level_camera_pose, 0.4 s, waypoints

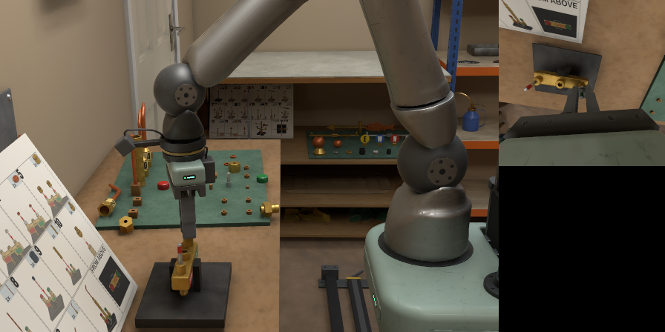R -105 447 935, 0 100 0, -22 0 98, 13. Base. Camera 549, -1 35 94, 100 2 0
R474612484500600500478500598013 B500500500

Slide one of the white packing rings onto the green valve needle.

R474612484500600500478500598028
